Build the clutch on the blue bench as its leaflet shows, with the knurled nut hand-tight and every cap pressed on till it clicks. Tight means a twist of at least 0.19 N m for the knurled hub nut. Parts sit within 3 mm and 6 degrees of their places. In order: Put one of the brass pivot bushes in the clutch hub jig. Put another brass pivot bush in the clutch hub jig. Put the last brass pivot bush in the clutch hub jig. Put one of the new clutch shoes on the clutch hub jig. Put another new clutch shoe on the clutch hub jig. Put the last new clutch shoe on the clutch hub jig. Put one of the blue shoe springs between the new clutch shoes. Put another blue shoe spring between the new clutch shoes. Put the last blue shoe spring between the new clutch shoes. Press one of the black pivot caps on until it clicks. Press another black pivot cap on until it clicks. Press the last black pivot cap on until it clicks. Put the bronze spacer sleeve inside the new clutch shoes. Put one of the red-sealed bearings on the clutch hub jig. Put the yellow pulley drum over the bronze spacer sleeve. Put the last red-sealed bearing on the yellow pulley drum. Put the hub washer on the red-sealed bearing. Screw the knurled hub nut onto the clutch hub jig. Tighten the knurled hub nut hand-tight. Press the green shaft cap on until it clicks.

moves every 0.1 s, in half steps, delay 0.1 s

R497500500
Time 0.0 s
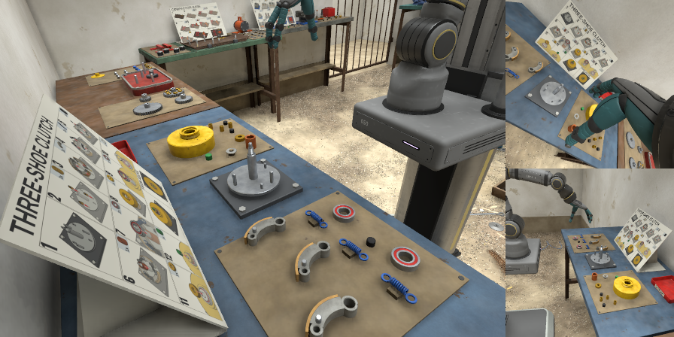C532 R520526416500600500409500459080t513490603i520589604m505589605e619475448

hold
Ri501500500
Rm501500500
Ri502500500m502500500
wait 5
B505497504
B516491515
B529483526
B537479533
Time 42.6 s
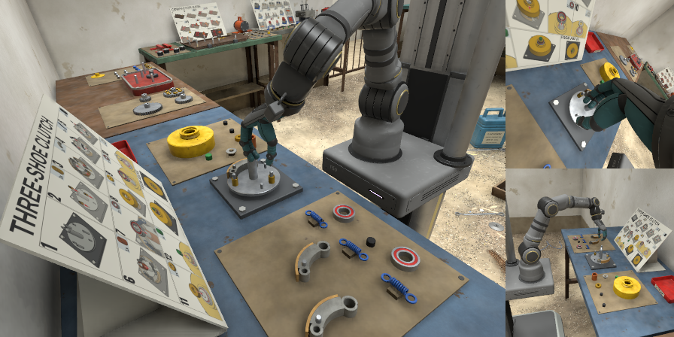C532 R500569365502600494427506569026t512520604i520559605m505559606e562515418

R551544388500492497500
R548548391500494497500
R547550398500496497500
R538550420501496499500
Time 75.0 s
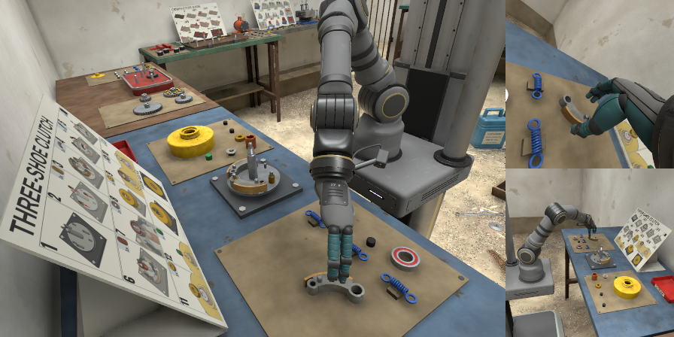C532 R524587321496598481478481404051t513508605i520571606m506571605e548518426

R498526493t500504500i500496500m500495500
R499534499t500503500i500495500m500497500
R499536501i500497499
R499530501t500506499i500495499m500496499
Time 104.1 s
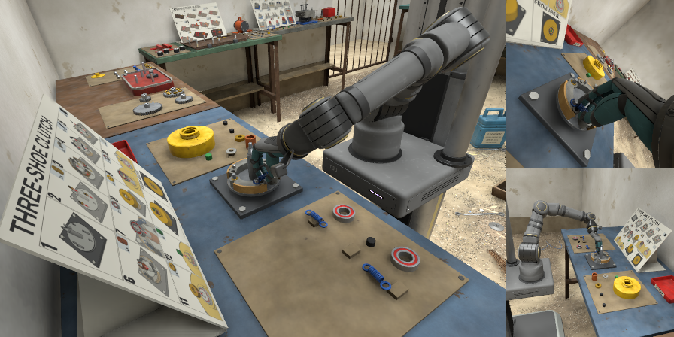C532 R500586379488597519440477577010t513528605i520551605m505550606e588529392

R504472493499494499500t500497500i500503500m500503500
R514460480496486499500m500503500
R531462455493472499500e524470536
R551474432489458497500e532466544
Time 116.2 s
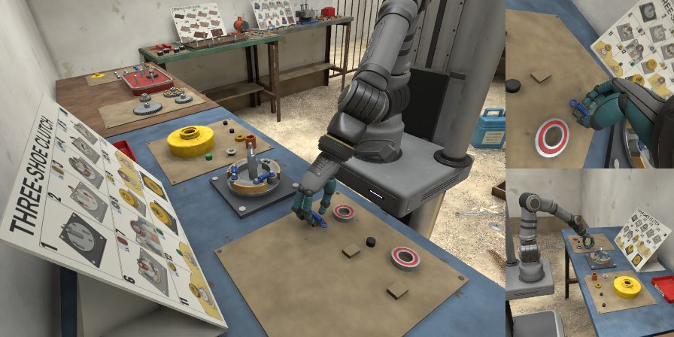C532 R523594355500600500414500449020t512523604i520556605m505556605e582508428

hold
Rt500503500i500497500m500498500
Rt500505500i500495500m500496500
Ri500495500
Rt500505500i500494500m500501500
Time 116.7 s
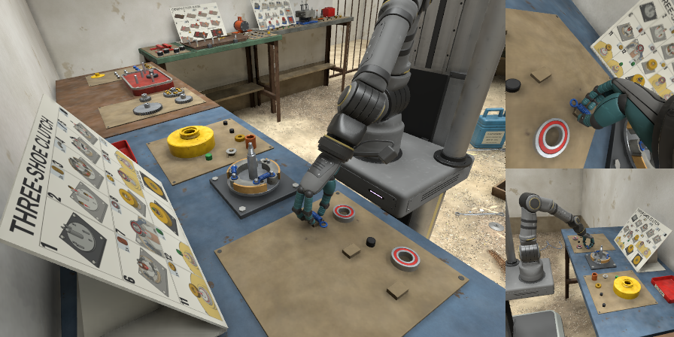C532 R523594355500600500414500449015t512526604i520553605m505555605e582508428

Rt500504500i499499500
Rt500504500
Rt501504498i499495498m500496499
Rt501506498i499494498m500495499
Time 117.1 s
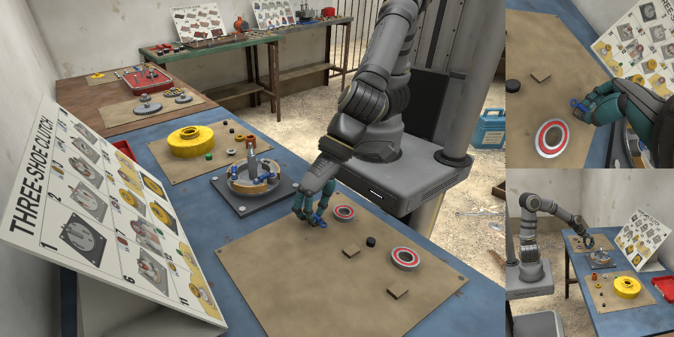C532 R523594355500600500414500449013t512529605i520553606m505556605e582508428

hold
R499500501
R500496500
R500486500
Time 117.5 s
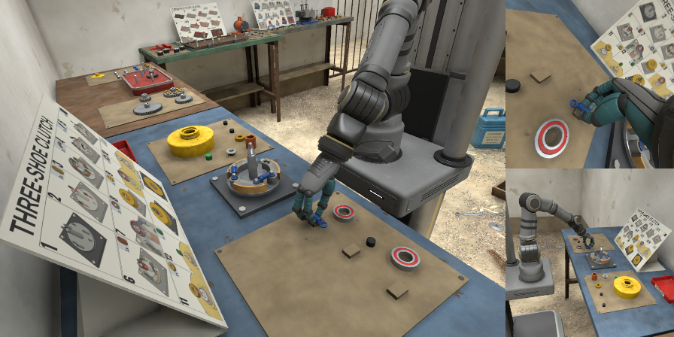C532 R522594355500600500414500449009t513531604i520552606m505554605e582508428

R500474500t501504498i499493498m500496498
R499466501t501507498m500496499
R499466501t501508497
R499472501t501510497
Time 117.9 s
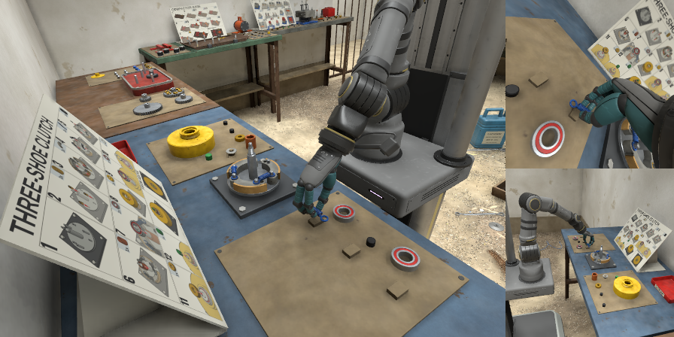C532 R523589355500600500414500449007t512531604i520550605m505552605e579508433

R499482501t502511496i499494498m500496498
hold
Rt502512496i499492498m500495498
hold
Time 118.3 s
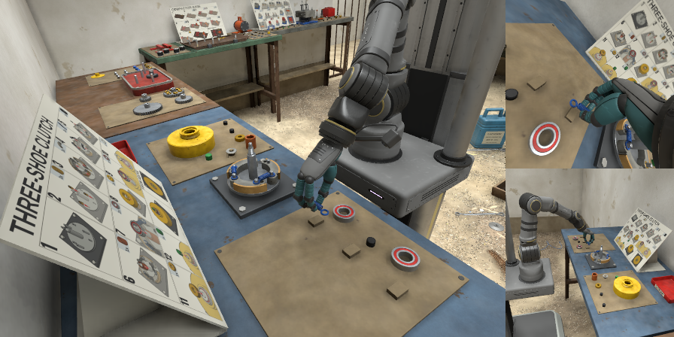C532 R523587355500600500414500449007t513531603i520550605m505552605e577508435

hold
hold
R489478517500494503500e475500537
R478456534499488504500
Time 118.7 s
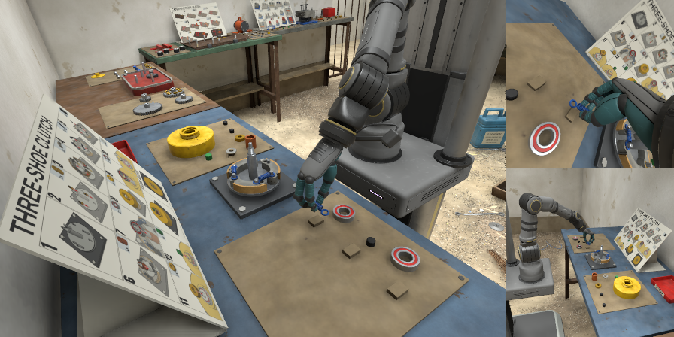C532 R523587355500600500414500449007t513531604i520550606m506552605e577508435

R465436560494480506500
R455430579493476507500
R447430593493470507500e444552651
R442430599493468510500e457566644
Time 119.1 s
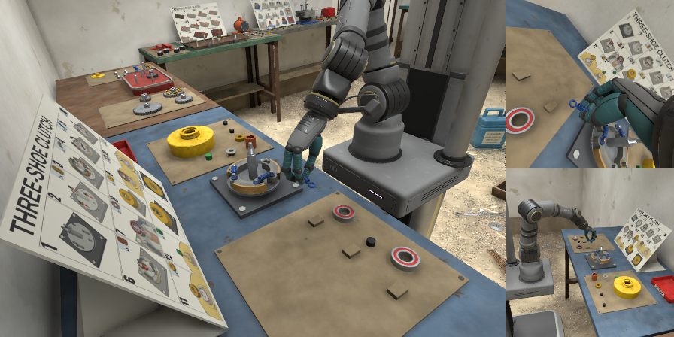C532 R516576366497600496421495438007t513531604i520550606m506552605e566510453

R440434600493466510500e464580634
R442442602492466509500e468592621
R439466605492466506500
R440498603492466506500
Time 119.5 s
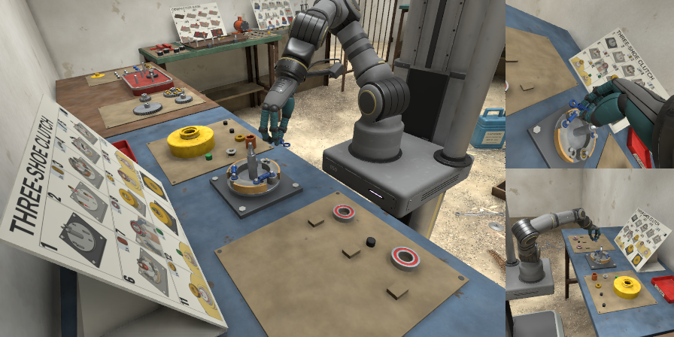C532 R506565384492599490436487424007t513531604i520550606m506552605e559524478

R451544583492468506500
R467582557492470506500
R484590529493476504500
R492578512497484503500
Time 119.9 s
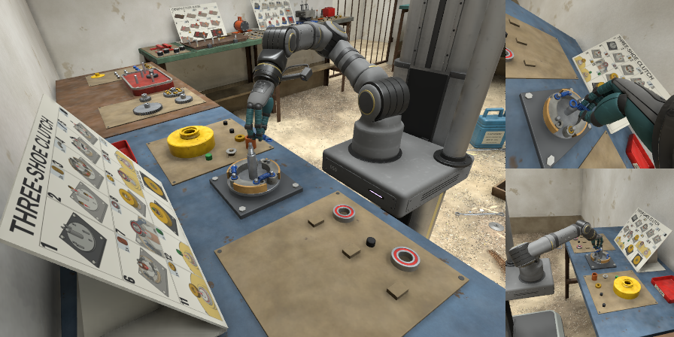C532 R498573398491598483453481414007t513531604i520550606m506552605e556542493

R497550503499492501500t502513495
R500526500
hold
hold
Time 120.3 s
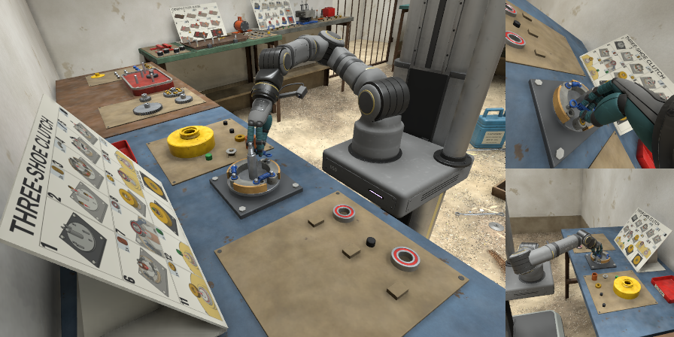C532 R498581399491598481458479412007t513532604i520550606m506552605e555549496

hold
R499504501490508499500
R499508504482514496500
R499512504483512498500
R499514501
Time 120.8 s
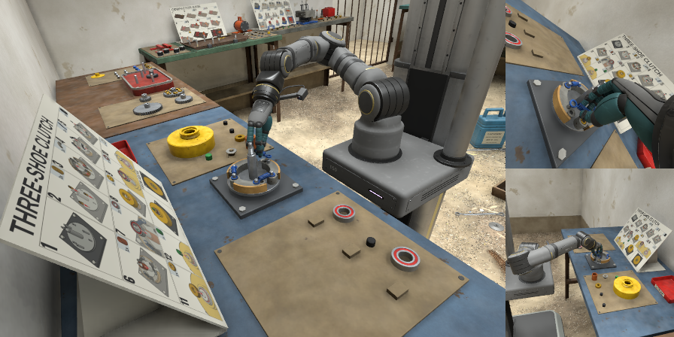C532 R498582399491596475453474416007t513532604i520550606m506552605e558550498

R499516499497502500500
R500514500
R500508500
hold
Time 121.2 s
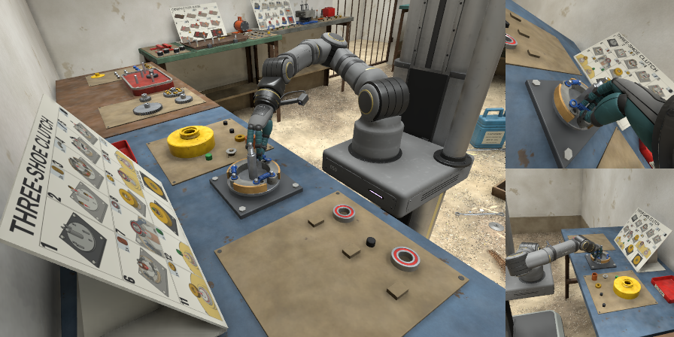C532 R498585399491596473452472417007t513532604i520550606m506552605e558551498

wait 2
R500502500t501506498i499496499m500497499
Rt500499500i500499500m500499500
Ri500501500m500501500
R497498500t500499500i500502500m500502500
